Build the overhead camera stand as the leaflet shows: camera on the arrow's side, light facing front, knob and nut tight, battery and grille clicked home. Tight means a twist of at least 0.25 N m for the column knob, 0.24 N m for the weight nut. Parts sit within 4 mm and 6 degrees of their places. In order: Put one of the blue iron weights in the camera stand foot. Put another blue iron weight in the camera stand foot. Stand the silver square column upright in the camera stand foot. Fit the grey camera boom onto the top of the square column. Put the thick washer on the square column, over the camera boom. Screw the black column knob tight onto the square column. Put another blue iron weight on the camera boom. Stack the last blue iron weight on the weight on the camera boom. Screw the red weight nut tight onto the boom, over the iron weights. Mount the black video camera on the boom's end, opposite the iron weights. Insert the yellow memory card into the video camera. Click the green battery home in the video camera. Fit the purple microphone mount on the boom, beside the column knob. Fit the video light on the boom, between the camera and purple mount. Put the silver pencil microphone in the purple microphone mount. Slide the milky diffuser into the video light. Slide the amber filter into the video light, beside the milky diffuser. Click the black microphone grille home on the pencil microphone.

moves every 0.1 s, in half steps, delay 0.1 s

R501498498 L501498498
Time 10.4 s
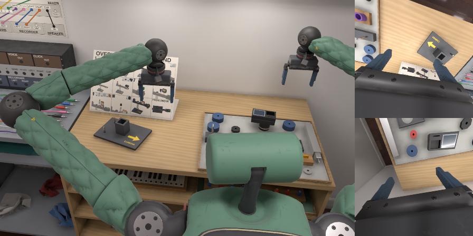C536 R634686569500600500400500509110e701651463 L481685532500600500400500509110e379650461

B499502499
B497508496
B495516492
R496494495 L496496495 B493525487
B490532483
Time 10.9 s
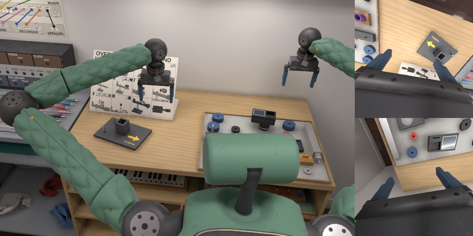C536 R634686567500600500401500510110e699651461 L480685532500600500401500510110e376650462

B488540480
B486547477
B484553473
B482557470
B482561469
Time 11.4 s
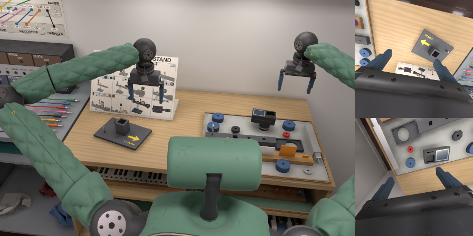C536 R625686554500600500402500519110e684651444 L470685532500600500402500518110e362650471

B481566467
B480566467
B480567466
B480568466
B481565467
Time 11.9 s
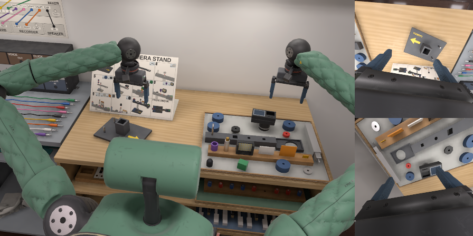C536 R612686537500600500405500530110e657651421 L455685534500600500405500530110e341650485

B481564467
B482560469
B484555473
B485549476
B487543478
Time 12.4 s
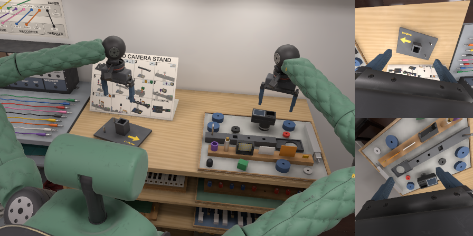C536 R598686523500600500408500540110e630651402 L442685537500600500408500540110e323650502

B489536481
B491528486
B494520490
B497511494
hold
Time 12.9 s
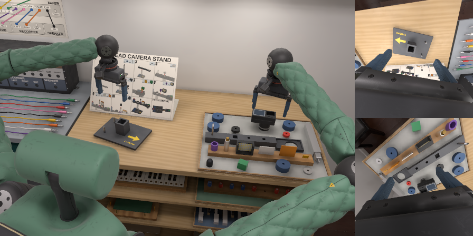C536 R591686516500600500411500545110e615651393 L436685539500600500411500545110e315650511

hold
hold
hold
hold
hold
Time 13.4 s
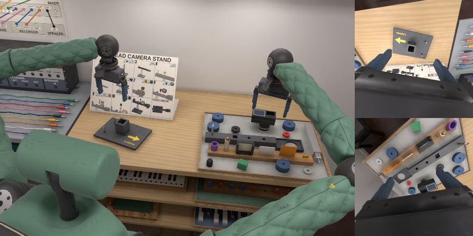C536 R591686516500600500411500545110e614651393 L436685539500600500411500545110e314650512

hold
hold
R510490507500502500464 L491498480
R523482520500504500500 L482496462
R541484540500508500500 L472496444
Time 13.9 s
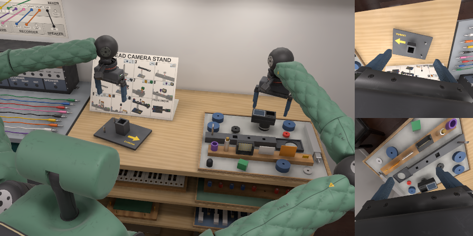C536 R593685518500600500411500546110e614651393 L435685537500600500411500545110e313650511

R556494557500512500500 L469496434
R567510569500514500500e470508576 L464498427e468508479
R572520573501516498500 L463498424e466508478
R573528571501516498500 L461496420e466512478
R570534569501516498500 L461496420e470514480
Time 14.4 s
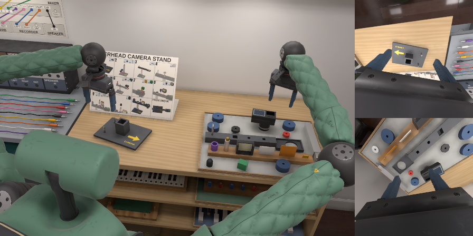C536 R608687534499600499417500556074e608651407 L426685520500600500411500545110e304653506

R569542566501518498500 L463496421e468514479
R566550564501518498500 L463496421e473514480
R562560559503516499500 L463498421e473514480
R557568556504516498500 L463496421
R552576548502516497500 L465496425
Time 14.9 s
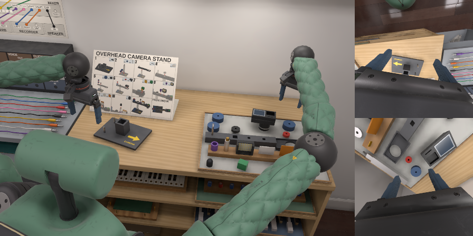C536 R625700551499600499427500568074e599658426 L416685500500600500411500545110e294657498

R545586541501516498500 L467496429
R532588528501514498500 L473498442
R521588519501512498500 L480496454
R512568508 L490496472
R504548500
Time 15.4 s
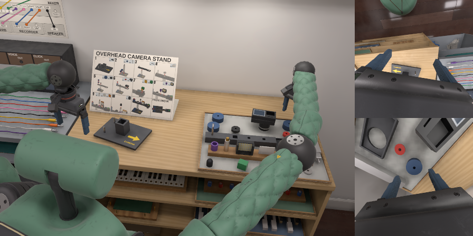C536 R634722560499600500435500576074e593671439 L409685485500600500411500545110e287661493

R502522497 L500496496
hold
hold
hold
hold
hold
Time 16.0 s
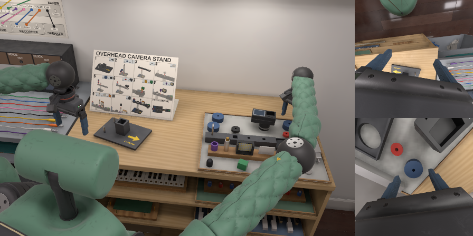C536 R634726561500600500435500576074e593674440 L408685485500600500411500545110e287661493

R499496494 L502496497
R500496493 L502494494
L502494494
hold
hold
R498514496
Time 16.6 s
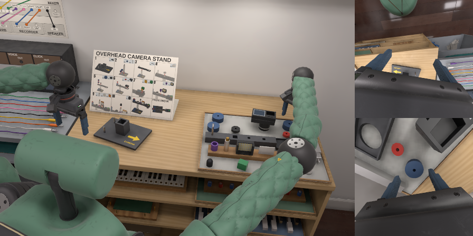C536 R634726560500600500435500576074e593674439 L409685484500600500411500545110e287660493

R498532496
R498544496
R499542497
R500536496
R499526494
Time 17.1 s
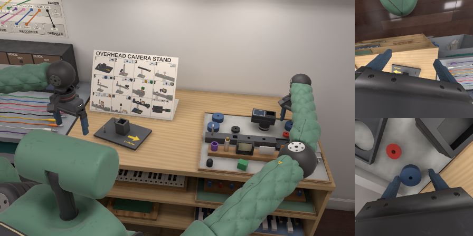C536 R634736560500600499436501576074e595679439 L409685485500600500411500545110e287660493

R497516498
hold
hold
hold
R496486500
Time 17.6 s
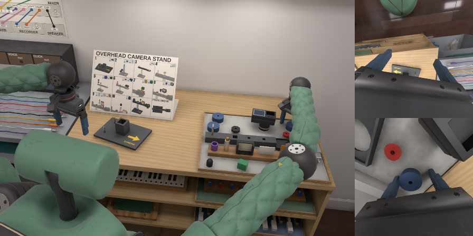C536 R634738560501600499436501577075e595680439 L409685485500600500411500545110e287660493

R496476500
R497464498
R497460498
R503458495
R510460492
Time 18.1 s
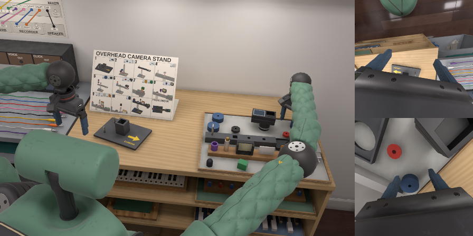C536 R634731560500600500435500576074e594676439 L408685485500600500411500545110e287660493

R518468488
R519476489
R515486491
hold
hold
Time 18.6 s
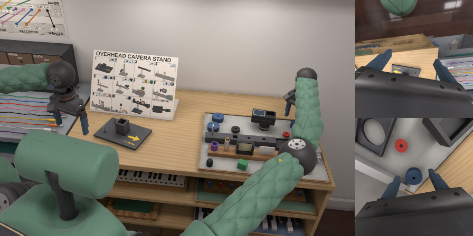C536 R638726559500600500435500576074e594675439 L409685485500600500411500545110e287660493

hold
R500494496500508500500
R504492498500516500500
R507490500500524500500
R511492502500532500500
R513494501500538500500
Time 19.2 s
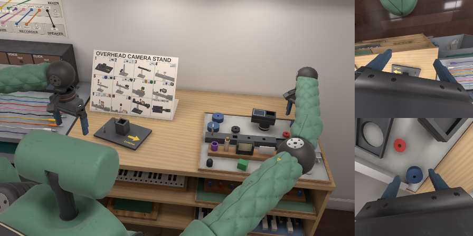C536 R638725559500600500444500583074e593675440 L409685484500600500411500545110e287660493

R515498503500540500500
R515500503500538500500
R512502500500534500500
R509504497500528500500
R505506496501520498500
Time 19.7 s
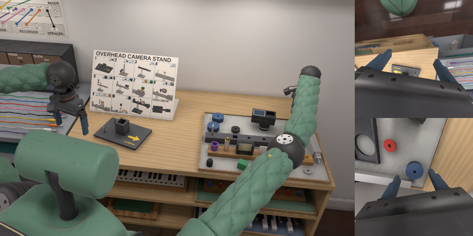C536 R642725561499600500474500596074e587676447 L409685485500600500411500545110e287660493

hold
hold
hold
R497516493500500500491
R499532494
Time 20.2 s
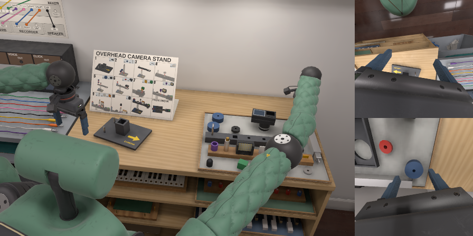C536 R643726562500600500482500598074e586677448 L409685484500600500411500545110e287660493

R500544493
R500542493
R498536492
R497526493
R496512495
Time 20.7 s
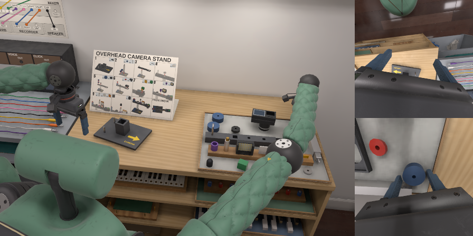C536 R643737561500600500483500598065e588682447 L409685485500600500411500545110e287660493

hold
hold
hold
R498496492502500501460
R498496492502500501460
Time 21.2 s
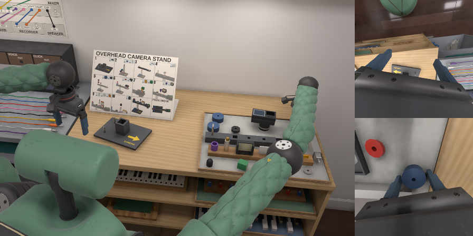C536 R643738562500600500482500598065e588683447 L409685485500600500411500545110e287660493

R500498493500500500460
R499498494500500500490
R498496496500500500490
R497488493500500500490
R497476493
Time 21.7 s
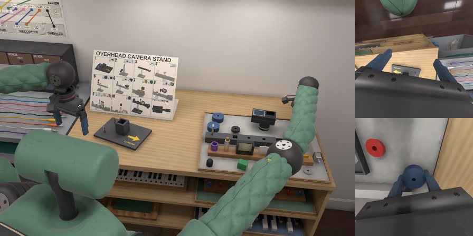C536 R643738562500600500482500598051e588683447 L409685485500600500411500545110e287660493

R497452493
R494430494
R490406493
R487394491500498500500
R482388491
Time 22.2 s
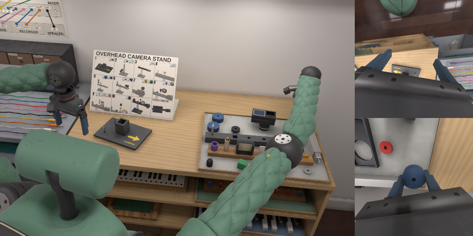C536 R642723562500600500482500598051e586677448 L409685485500600500411500545110e287660493

R478388490
R470386490500498500500
R463386491
R456390491
R449392491
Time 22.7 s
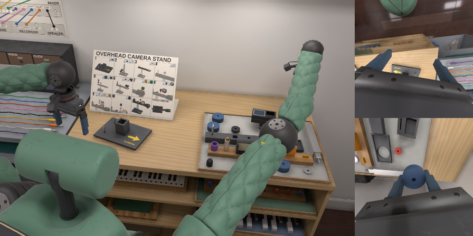C536 R636694562500600500481500598051e580663450 L409685485500600500411500545110e287660493

R444396490500498500500
R440396490
R433402490500498500500
R427404491
R426412490500498500500e457462511
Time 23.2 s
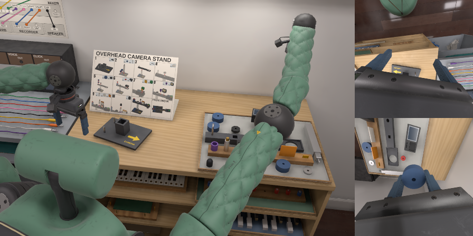C536 R621668562500600499479501598051e574650449 L409685485500600500411500545110e287660493

R419414493502498501500e455460514
R414416492502498501500e455464514
R412422496e452472519 Le504496500
R407428497500498500500e454472520
R402434496e454474520
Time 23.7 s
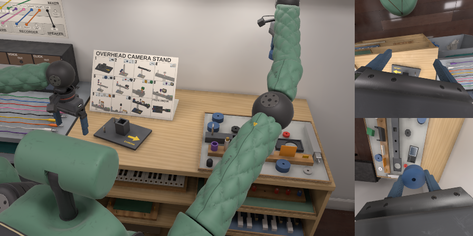C536 R599647562500600500478500598051e570637446 L409685485500600500411500545110e287660493

R401440495500498500500e455478518
R398444496e454478520
R396448495499498502500e453482517
R392452494e452484519
R391462496502498501500e457484522
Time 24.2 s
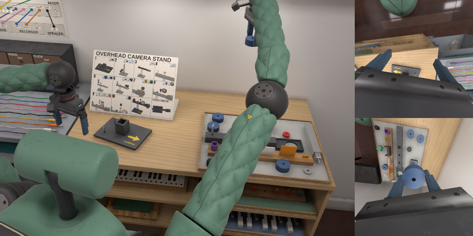C536 R573633562500600500476500597051e564627444 L409685485500600500411500545110e287659493

R390466498502498501500e455486521
R391470496500498500500e454490523
R388476497499498502500e450494525
R388482497e450496525
R388488497500498500500e452496526
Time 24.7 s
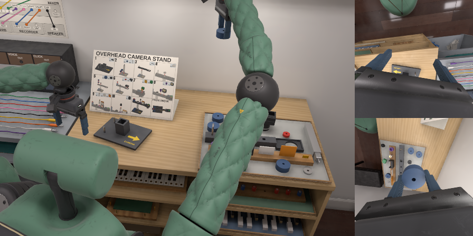C536 R543627562500600500475500597051e556622445 L409685485500600500411500545110e287659493

R386494496500496500500e452498526
R386498496e452502526
R386504496e451502528
R387508498
R390516498502498501500
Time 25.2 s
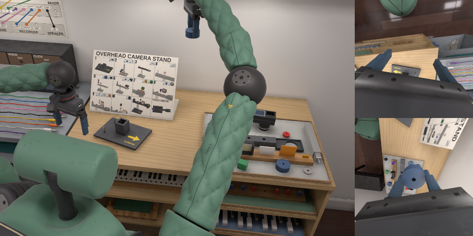C536 R513628562500600500473500596051e548618448 L409685485500600500411500545110e288659493

R390522498
R393528495500498500500
R392534497
R397540498500498500500e449516531
R397546498e451518532
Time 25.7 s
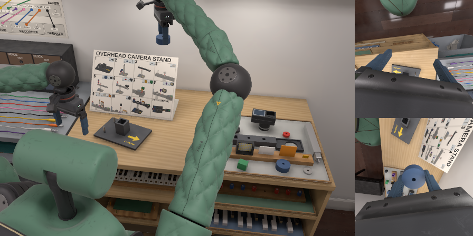C536 R485636563500600500472500596051e539619453 L409685485500600500411500545110e288659493

R402552496500498500500e452524533
R408556495501498503500e457528537
R412566496501498503500e460532536
R416568498500498500500
R421576497500498500500
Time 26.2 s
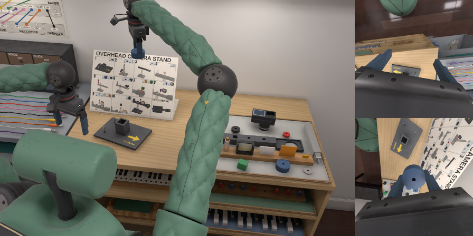C536 R457654563500600500470500595051e529624460 L409685485500600500411500545110e288659493

R424580496500498500500
R433584497
R438588496502498501500
R443598496e471548534
R454596497500498500500e472548532
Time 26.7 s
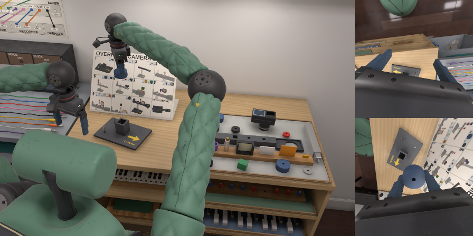C536 R441676563500600500468500595051e524631466 L409685485500600500411500545110e288659493

R459600497500498500500e474554533
R464604496e478558534
R473604497e483560530
R481602497e486560529 L502496497
R485596497500498500500e485558526
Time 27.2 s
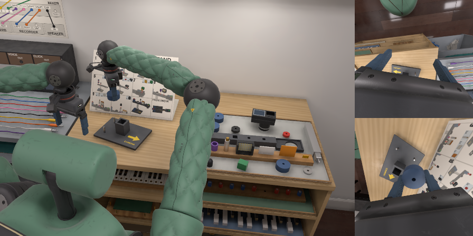C536 R431704563500600500467500595051e521642472 L409685485500600500411500545110e288659493

R491582496e488552523
R495568497e491548518
R498558496e492544516
R500532496e490530512
Re488516507
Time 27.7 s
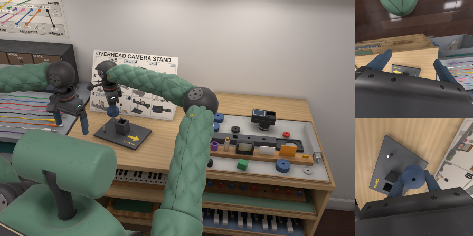C536 R429724563500600500467500594051e521652476 L409685485500600500411500545110e288658493

hold
hold
R501494498
hold
R501500498
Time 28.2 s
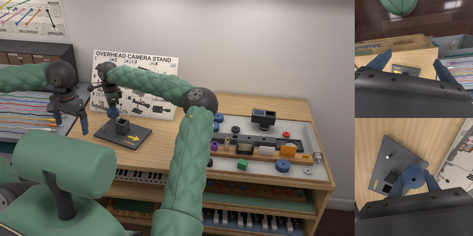C536 R429725563500600500467500594051e521653476 L409685485500600500411500545110e288659493

R503508499
R503512499
R503510499
R502506497
R502506497
